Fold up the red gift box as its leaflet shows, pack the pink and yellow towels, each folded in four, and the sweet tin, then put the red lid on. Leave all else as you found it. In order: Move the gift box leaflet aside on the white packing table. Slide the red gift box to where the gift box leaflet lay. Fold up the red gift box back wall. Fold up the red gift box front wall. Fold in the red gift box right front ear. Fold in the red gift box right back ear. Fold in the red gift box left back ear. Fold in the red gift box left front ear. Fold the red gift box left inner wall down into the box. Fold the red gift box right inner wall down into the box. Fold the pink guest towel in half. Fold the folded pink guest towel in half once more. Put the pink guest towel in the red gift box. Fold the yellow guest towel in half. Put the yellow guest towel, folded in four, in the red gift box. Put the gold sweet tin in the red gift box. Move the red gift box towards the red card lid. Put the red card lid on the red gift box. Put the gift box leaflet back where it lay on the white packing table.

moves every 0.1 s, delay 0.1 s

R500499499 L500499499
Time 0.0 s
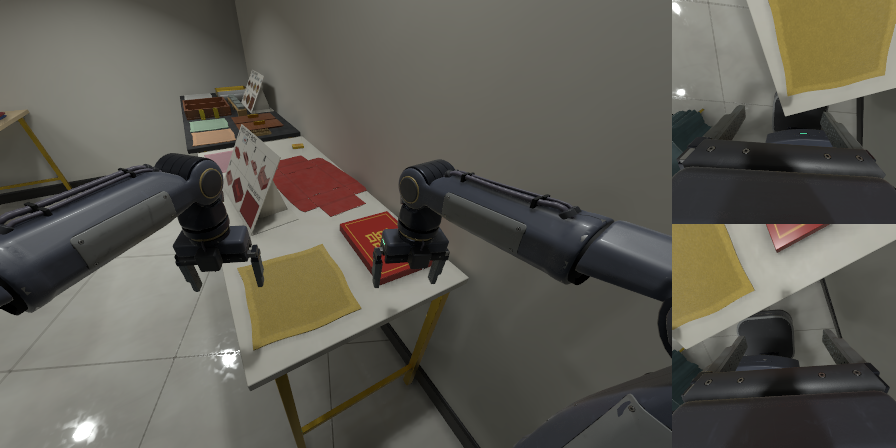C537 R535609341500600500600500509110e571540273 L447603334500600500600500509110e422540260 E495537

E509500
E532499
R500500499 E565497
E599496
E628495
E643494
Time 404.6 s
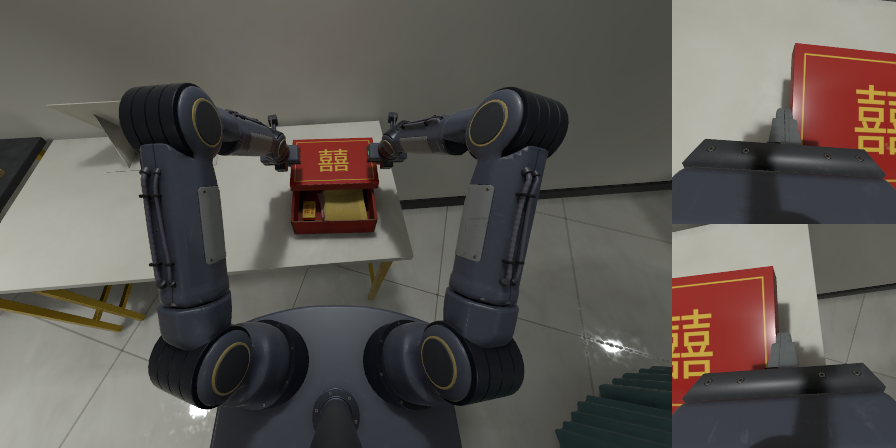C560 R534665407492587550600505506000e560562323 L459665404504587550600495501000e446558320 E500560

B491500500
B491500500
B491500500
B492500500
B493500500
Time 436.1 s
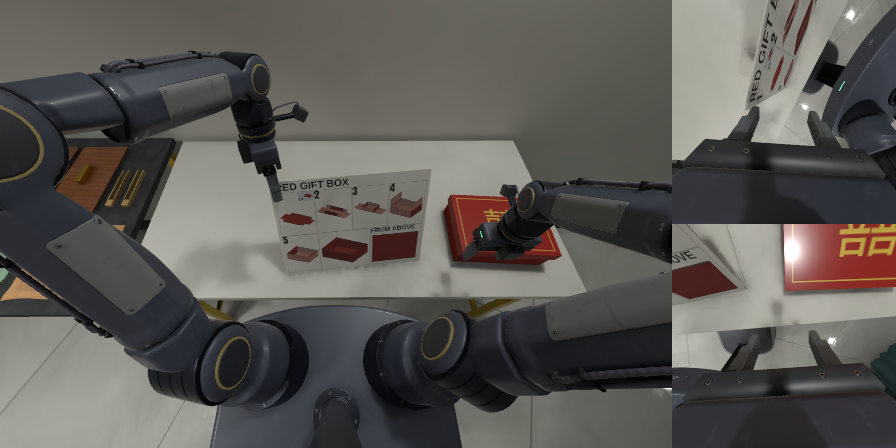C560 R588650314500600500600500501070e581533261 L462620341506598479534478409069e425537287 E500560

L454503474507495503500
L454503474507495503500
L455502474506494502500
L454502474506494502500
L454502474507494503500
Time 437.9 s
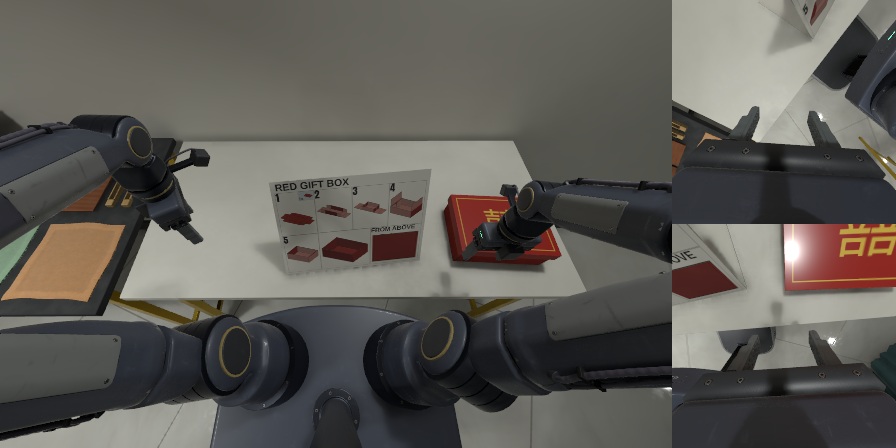C560 R588650314500600500600500501070e581533262 L422622319500600500550500413069e421532247 E500560

done
